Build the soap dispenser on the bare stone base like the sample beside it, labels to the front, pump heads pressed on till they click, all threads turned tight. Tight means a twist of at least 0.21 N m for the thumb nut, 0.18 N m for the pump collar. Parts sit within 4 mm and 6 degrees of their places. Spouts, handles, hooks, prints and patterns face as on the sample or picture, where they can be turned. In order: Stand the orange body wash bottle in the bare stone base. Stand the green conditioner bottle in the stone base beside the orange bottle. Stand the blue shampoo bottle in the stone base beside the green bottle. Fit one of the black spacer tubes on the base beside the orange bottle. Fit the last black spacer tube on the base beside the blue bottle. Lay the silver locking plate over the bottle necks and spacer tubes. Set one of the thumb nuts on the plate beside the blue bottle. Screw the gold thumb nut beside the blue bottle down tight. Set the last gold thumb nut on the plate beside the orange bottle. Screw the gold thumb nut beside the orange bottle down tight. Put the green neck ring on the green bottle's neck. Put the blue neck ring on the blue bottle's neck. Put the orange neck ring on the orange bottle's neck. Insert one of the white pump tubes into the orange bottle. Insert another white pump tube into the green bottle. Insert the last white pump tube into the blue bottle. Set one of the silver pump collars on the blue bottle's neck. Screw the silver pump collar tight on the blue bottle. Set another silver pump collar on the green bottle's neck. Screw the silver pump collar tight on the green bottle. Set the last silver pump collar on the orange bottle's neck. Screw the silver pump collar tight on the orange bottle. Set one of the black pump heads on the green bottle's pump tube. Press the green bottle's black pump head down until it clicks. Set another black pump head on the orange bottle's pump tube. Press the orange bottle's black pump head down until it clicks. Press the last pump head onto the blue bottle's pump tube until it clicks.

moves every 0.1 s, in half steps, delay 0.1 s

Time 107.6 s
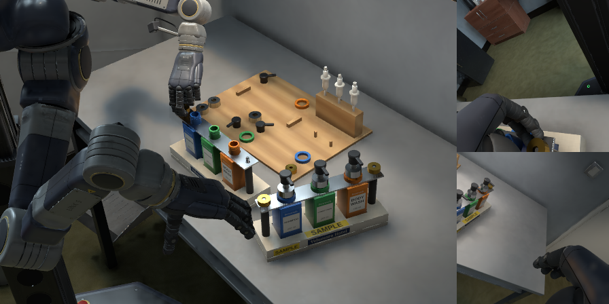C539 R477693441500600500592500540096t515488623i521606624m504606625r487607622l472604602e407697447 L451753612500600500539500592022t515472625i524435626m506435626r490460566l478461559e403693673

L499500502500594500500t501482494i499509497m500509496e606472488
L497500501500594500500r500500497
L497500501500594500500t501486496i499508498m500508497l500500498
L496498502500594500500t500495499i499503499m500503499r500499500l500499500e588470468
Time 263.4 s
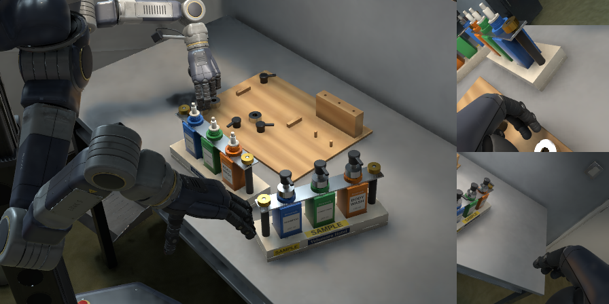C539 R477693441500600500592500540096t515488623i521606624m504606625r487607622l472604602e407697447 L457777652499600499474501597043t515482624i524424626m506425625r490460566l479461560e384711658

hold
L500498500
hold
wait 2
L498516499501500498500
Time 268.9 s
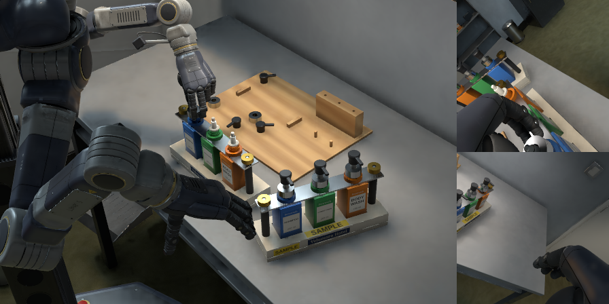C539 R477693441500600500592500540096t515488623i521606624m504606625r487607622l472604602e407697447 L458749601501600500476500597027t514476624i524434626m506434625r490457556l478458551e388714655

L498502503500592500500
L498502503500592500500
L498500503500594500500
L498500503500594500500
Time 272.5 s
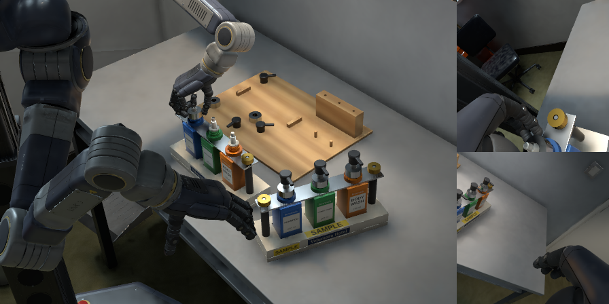C539 R477693441500600500592500540096t515488623i521606624m504606625r487607622l472604602e406697447 L458749601500600500600500493031t516477624i524431626m507430625r490460561l479461556e444682657

L498500503500418500500t500503500m500497500
L498500503500402500500i500498500e424526550
L496498502498398499500t499501500i500498500r500500502l500500502
L497498501498398499500r500500503e402530544
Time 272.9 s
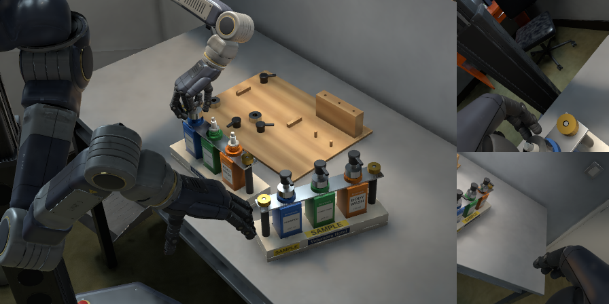C539 R477693441500600500592500540096t515488623i521606624m504606625r487607622l472604602e407697447 L458749602500600500591500542038t516480624i524427626m507426625r490460561l479461556e434685664

L497500501500398500500r500499503
L497500501500398500500r500500502l500500502e391528527
L497500501500398500500t500496500i500505500m500504500r500500502l500500502
L497498501500400500500t500495500m500505500
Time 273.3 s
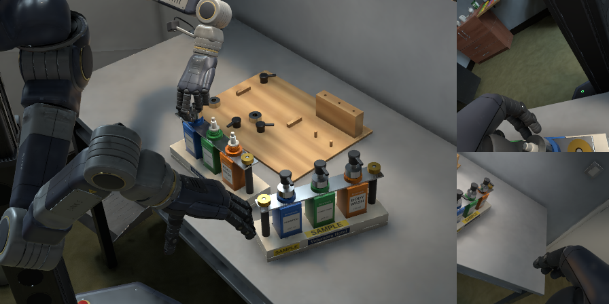C539 R477693441500600500592500540096t515488623i521606624m504606625r487607622l472604602e407698447 L458749602500600500534500594040t515481624i524426626m507426625r490460565l479461558e411692672

L497498501500406500500i500506500m500505500
L500498500500442500500t499496500i500506500m500505500e440510495
L500498500500480500500t500501500i500506500m500501500
Lt500494499i499502499m499503499
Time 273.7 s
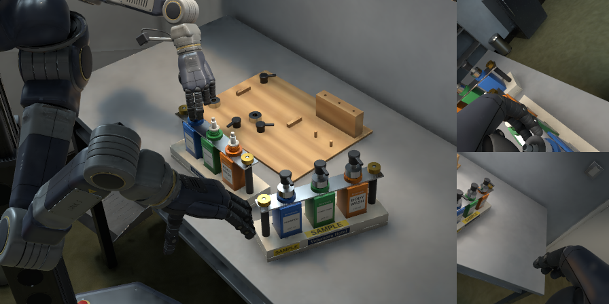C539 R477693441500600500592500540096t515488623i521606624m504606625r487607622l472604602e407697447 L458749602500600500472500596030t515477624i524432626m507430626r490460566l479461559e391696672

Lt501487497i499504498m499506497r500500497l501499498
Lt502483496i498505498m500507497
Lt502485496i499507498r500500497l501500497
L495500504t501485496i499508498m500508497r500500497l500500498
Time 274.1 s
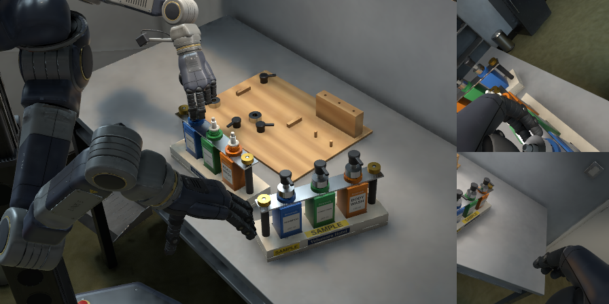C539 R478693441500600500592500540096t515488623i521606624m504606625r487607622l472604602e407697447 L458749602500600500471500596028t515475624i524432625m506431625r490460563l479460558e391696672

L493500503r500500497l500500498
Lt501485496i498509498m500509497r500500497l500500498
Lt501484496r500500497l500499498
Lm500510497l500499498
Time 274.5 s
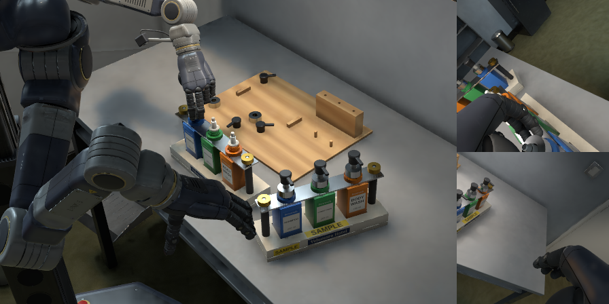C539 R477693441500600500592500540096t515488623i521606624m504606625r487607622l472604602e407697447 L458749602500600500471500596027t515474624i524433625m506431625r490460560l479460555e390696672

Lr500499498l500499498
L498500503500522500500l500499498
L498500503500564500500
L499500502500594500500r499499499l500499498
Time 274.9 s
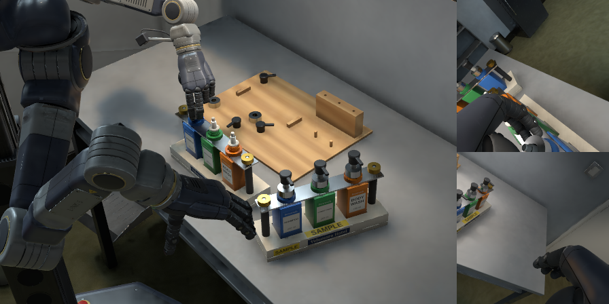C539 R477693441500600500592500540096t515488623i521606624m504606625r487607622l472604602e407697447 L458749602500600500484500599027t515474624i523433625m506431625r491459558l478459552e397695673

L499500502500602500500
L499500502500602500500t501489497i500506498m500507498r500499499e615470485
L497500501500602500500t500488497r500499499
L497500501500602500500e608470463
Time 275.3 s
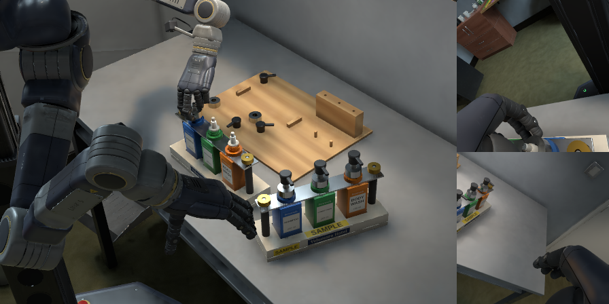C539 R478693442500600500592500540096t515488623i521606624m504606625r487607622l472604602e407697447 L458749602500600500557500582028t516475624i524433625m506431625r490458557l478458551e422689670

L497500501500602500500r500499499
L497500501500602500500t500494499i499503500m500503499e590468451
L497500501500602500500t500499500i500499500m500499500r500501500
L497500501500578500500t500501500i500498500m500498500r500501501
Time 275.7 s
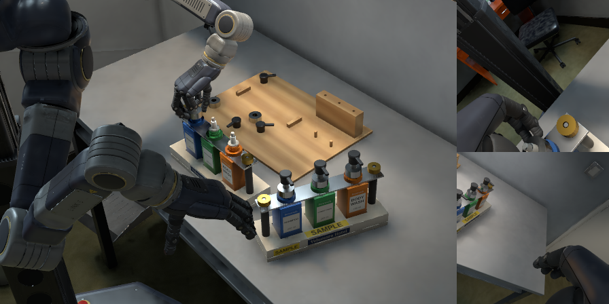C539 R477693441500600500592500540096t515488623i521606624m504606625r487607622l472604602e407697447 L458749602500600500596500528028t516476624i524433625m506432625r490457556l478458550e438683662

L496498499500536500500t500502500i500497500m500497500
L496500502500484500500t499503500i500496500m500496500
L496500502498436499500t499503500e460514533
L496500502498408499500i500498500
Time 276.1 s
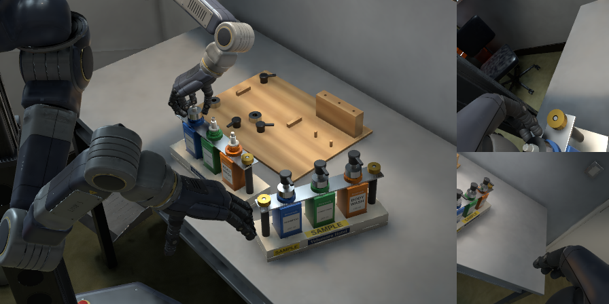C539 R477693441500600500592500540096t515488623i521606624m504606625r487607622l472604602e406698447 L458749602500600500600500499035t516479624i524430625m506428625r490458557l478458550e443682658

L498500503500398500500e418528548
L499500502500398500500i500498500r500501504l500500503
L497498501498398499500l500501503e399528540
L497498501498398499500i500498500l501502506
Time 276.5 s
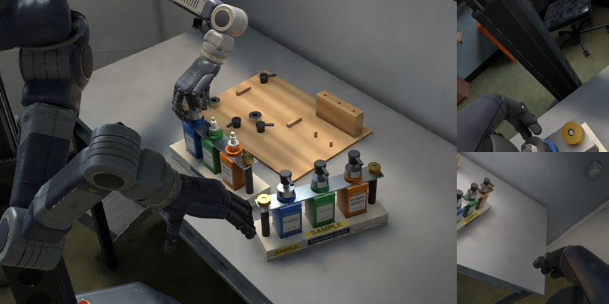C539 R477693442500600500592500540096t515488623i521606624m504606625r487607622l472604602e406697447 L458750602500600500575500567038t516481624i524428625m506426625r490459558l478458551e426688668

L497498501500398500500m500499500r500500505l500501503
L497500501500398500500t499495500i500504500m500505500r500500506l501501505e390524511
L497500501500398500500
L499498502500422500500t500495500i500504500m500505500
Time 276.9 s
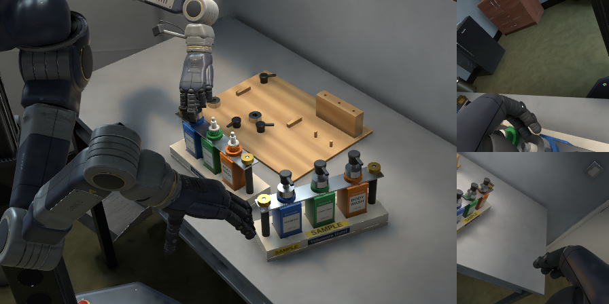C539 R477693441500600500592500540096t515488623i521606624m504606625r487607622l472604602e407698447 L458750602500600500506500600038t515480624i524427625m506427625r490460564l478460557e401693673

Lt500496500i500504500m500500499
L499500502500516500500t500496500i500504500
L499502502500564500500t500499500i499500500m500502500
L499502502500592500500t501493498i499502499m500506499r500500499
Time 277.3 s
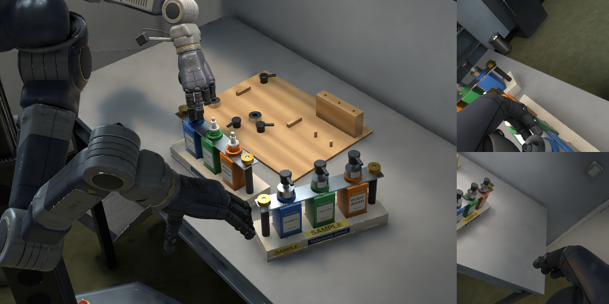C539 R477693441500600500592500540096t515488623i521606624m504606625r487607622l472604602e407698447 L458749602500600500478500598030t515475625i524431625m507428625r490459566l479461559e393695673

L499500502500600500500t501487496i499506498m499509498r500500497l500500497
L499498502500602500500t500483495i499508498m499510497e615470482
L498498499500602500500t499489497i499505499m500507498r500500497
L497498498500602500500r500500497l501499498e606470464
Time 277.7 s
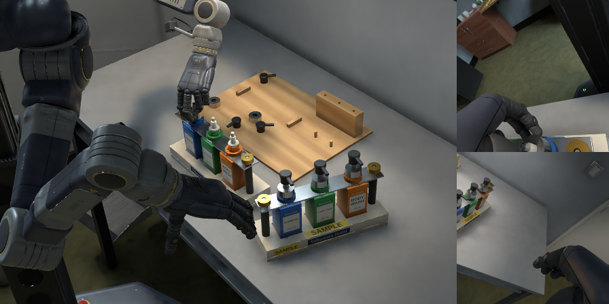C539 R478693442500600500592500540096t515488623i521606624m504606625r487607622l472604602e407697447 L458750602500600500549499587027t516473624i524432625m506430625r490459564l479460557e416690672

L496498499500602500500l501499498
L497498501500602500500t499494499i500502500m500503499r500500499l500500499e590468451
L497498501500602500500t500499500i500499500m499500500r500500502l500501501
L497498501500578500500t500501500i500498500m500498500r500500502
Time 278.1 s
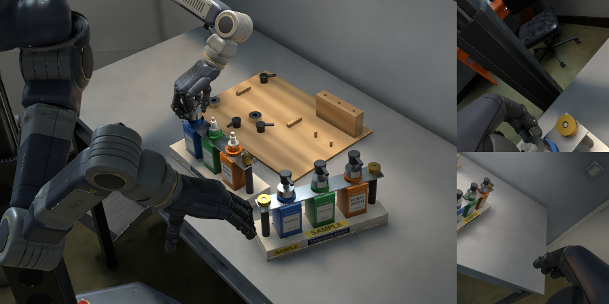C539 R478693441500600500592500540096t515488623i521606624m504606625r487607622l472604602e406697447 L458750602500600500598500518028t516475624i523432625m506430625r491460561l479460555e441682659

L496500499500536500500t500502500i500497500m500497500l500500501
L494500501500484500500t499502500i500496500m500496500e493500507
L496500502500436500500i500497500
L498500503500408500500e434526546
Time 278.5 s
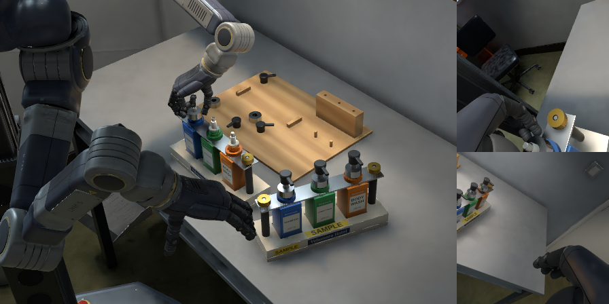C539 R477693441500600500592500540096t515488623i521606624m504606625r487607622l472604602e406697447 L458749602500600500600500506036t516478624i523428625m506427625r491460563l479460556e440682660

L498500503500400500500
L498500503500398500500e408528548
L497500501498398499500t500501500l500500501
L497498501501398498500t499502500i500499500r500500502l500500502e392526532
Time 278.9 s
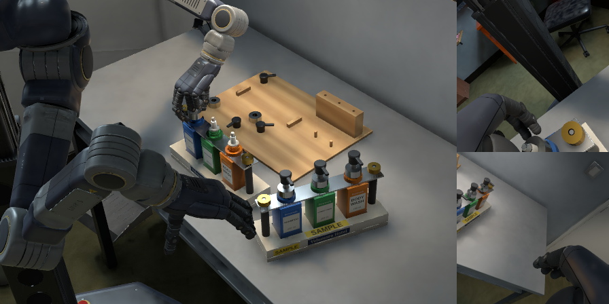C539 R477693442500600500592500540096t515488623i521606624m504606625r487607622l472604602e407698447 L458750602500600500575500567037t516478624i523427625m506426625r491460563l479460556e426687668

L497498501500398500500
L497500501500398500500t499495500i500504500m501505500r499500502l500501503e387524512
L497500501500398500500
L499498502498422499500m500505500r500500501
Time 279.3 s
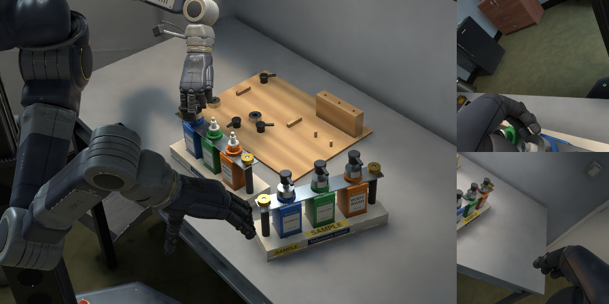C539 R477693441500600500592500540096t515488623i521606624m504606625r487607622l472604602e407697447 L458750602500600501496499600033t515477624i523429625m506428626r490460565l478461559e396694673

L500498500498464499500m500501500
Lt501494499i500502500m500504499l501500499
Lt501487497i499505499m500507498r500500497l501500497
L499500502500500500500
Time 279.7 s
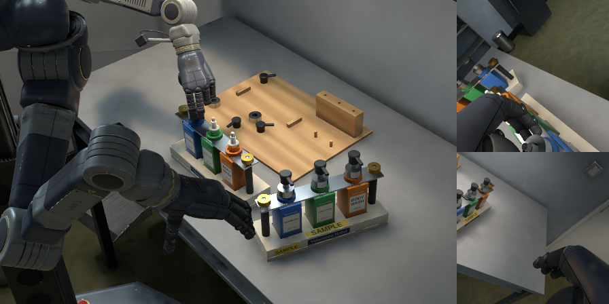C539 R477693441500600500592500540096t515488623i521606624m504606625r487607622l472604602e407697447 L458750602500600500471500596030t515475625i524430625m506429626r490460566l478461560e391696672

Lt501487497i499506499m500508498r500500497l501500497
Lt501488497r500500497l501499497
L497498501500508500500r500500497
L497500501500544500500r500500497l500500498
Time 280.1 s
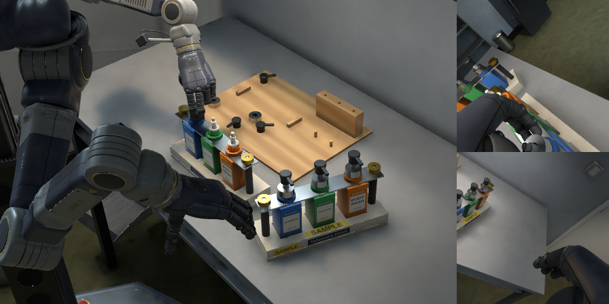C539 R477693441500600500592500540096t515488623i521606624m504606625r487607622l472604602e407697447 L458750602500600500471500596028t515474624i523431625m507430626r490460562l479461556e391696672

L499500502502582501500r500500497l500500498
L499500502500598500500
L499500502500602500500e614470489
L497498501500602500500t500486496i500507498m499508497r499499498l500499499
